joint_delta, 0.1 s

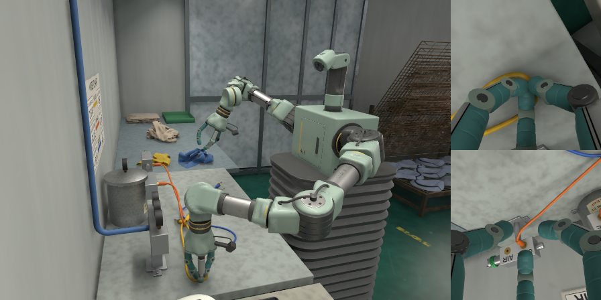R joints 130 62 -116 136 111 -97 72, 437 -301 234, 46 -10 -88, 78 53 34, 31, tips 0 -24 147, 20 11 146, -21 11 147. L joints 72 37 -75 78 -140 110 87, 575 258 17, 0 0 -100, 12 99 0, 0, tips 0 11 147, 5 -3 147, -5 -2 148. Torso joints 321. Base. Camera 728 982 608, -28 -92 -29, -96 28 3

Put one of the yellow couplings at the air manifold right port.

R500499500500500500501501t500500500i501501500m500500500 L499533503487512490471513t500484491i479512485m523512483 B500500500
